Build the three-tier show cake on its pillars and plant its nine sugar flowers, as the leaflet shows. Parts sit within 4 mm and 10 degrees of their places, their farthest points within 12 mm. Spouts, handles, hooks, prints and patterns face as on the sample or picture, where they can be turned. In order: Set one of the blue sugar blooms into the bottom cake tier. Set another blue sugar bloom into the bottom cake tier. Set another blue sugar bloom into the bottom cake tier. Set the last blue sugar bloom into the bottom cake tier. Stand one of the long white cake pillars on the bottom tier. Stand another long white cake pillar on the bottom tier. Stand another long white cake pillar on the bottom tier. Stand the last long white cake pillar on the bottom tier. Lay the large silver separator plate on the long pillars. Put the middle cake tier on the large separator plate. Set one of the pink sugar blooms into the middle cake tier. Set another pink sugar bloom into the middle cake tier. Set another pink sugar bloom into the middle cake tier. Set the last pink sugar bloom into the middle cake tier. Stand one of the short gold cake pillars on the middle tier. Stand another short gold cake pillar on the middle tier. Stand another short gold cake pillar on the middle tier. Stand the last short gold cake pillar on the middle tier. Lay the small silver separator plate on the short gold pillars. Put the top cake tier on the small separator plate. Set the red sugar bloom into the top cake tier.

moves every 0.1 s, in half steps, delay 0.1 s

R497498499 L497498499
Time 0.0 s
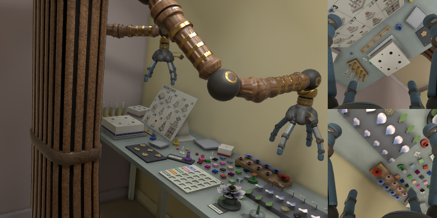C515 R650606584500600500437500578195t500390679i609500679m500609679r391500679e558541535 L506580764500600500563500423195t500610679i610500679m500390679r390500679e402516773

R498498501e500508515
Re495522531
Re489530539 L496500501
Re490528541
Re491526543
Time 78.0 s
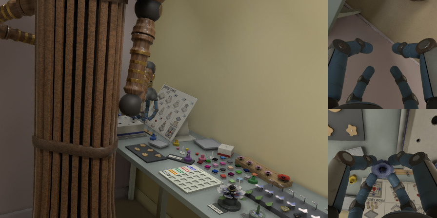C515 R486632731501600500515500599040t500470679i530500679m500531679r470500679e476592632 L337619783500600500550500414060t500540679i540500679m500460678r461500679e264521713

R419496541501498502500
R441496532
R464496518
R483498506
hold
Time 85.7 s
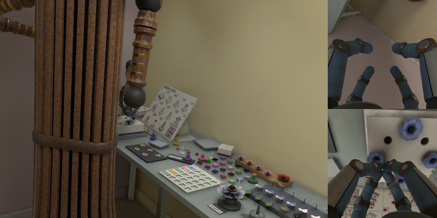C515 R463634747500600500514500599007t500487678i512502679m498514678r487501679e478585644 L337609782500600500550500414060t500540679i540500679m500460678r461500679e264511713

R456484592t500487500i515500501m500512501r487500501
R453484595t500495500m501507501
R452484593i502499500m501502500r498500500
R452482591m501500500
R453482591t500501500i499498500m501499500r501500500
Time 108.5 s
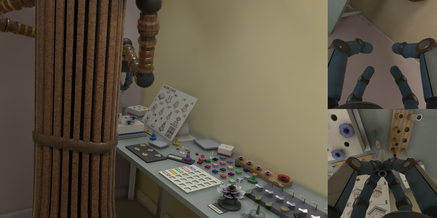C515 R446609804501600500538499592009t500486678i514500678m500514678r486500678e485573714 L337609782500600500550500414060t500540679i540500679m500460678r461500679e264511713

R509498482e535494504
R509498482e528496503
R510498484e524498503
R508496485e521498502
R513498475e532498496
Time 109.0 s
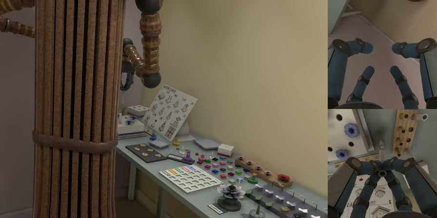C515 R447609801500600500538500592009t500486678i514500678m500514678r486500678e494573713 L337609782500600500550500414060t500540679i540500679m500460678r461500679e264511713

R521500460e548500487
R526502452e554502478
R527502447e553500477
R528504443e552502473
R531506440e550504465
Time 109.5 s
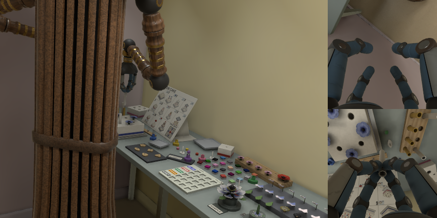C515 R452609790500600501538499592009t500486678i514500678m500514678r486500678e506574707 L337609782500600500550500414060t500540679i540500679m500460678r461500679e264511713

R532508437e545504458
R534508436e542504455
R532510437e535506453
R531510440e536502455
R531510440e550492461
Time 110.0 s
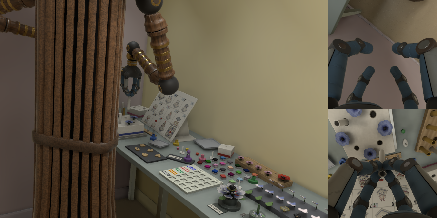C515 R461611774500600501538499592009t500486678i514500678m500514678r486500678e518576693 L337609782500600500550500414060t500540679i540500679m500460678r461500679e264511713

R534516436e573480466
R537524431e591468469
R532528437e589460478
R524530457e563468488
R514524477e531484492
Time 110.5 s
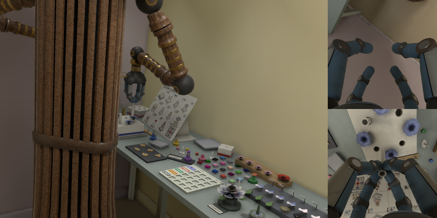C515 R469617757500600501539499592009t500486678i514500678m500514678r486500678e538570682 L337609782500600500550500414060t500540679i540500679m500460679r461500679e264511713

R506510492
hold
hold
hold
hold
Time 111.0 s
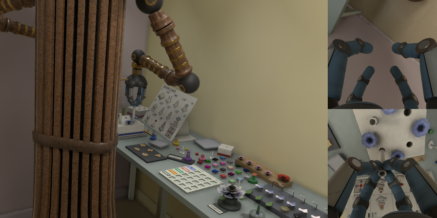C515 R470620754500600500538500592009t500486678i514500678m500514678r486500678e542568681 L336609783500600500550500414060t500540679i540500679m500460679r461500679e264511713

R503500497i465501474m499465474
R504500499
R504500499
hold
hold
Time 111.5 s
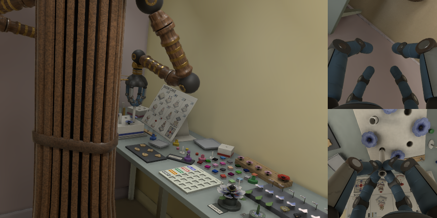C515 R471620754500600500538500592009t500486678i514500678m500514678r486500678e542568681 L337609782500600500550500414060t500540679i540500679m500460678r461500679e264511713

R501512496502500499500
R501522496
R501524497502500499500
R501524497
R501530497
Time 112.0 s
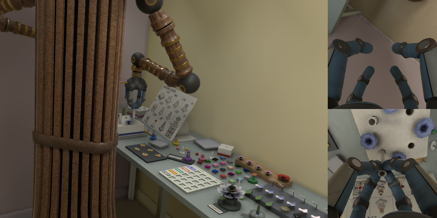C515 R470625754501600501538499592009t500486678i514500678m500514678r486500678e543568680 L337609782500600500550500414060t500540679i540500679m500460678r461500679e264511713

R503538497
R503546497
R501548497
R501544497
R501538497
